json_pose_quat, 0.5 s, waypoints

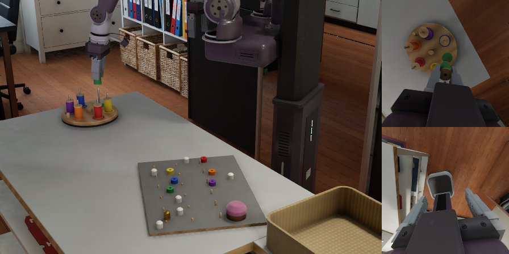R 328 -124 217, 0 0 -100, 0 -100 0, 94. L 485 326 141, 13 4 -99, 30 -95 -1, 26. Base. Camera -808 1871 789, 47 -79 -39, -86 -50 -1
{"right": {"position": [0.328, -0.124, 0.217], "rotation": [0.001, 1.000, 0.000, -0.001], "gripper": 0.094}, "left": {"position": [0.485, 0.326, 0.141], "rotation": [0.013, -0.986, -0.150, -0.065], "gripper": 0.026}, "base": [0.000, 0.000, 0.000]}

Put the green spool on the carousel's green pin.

{"right": {"position": [0.327, -0.123, 0.217], "rotation": [0.000, 1.000, 0.000, 0.000]}, "left": {"position": [0.491, 0.317, 0.131], "rotation": [0.009, -0.987, -0.147, -0.067], "gripper": 0.000}, "base": [0.000, 0.000, -0.001]}
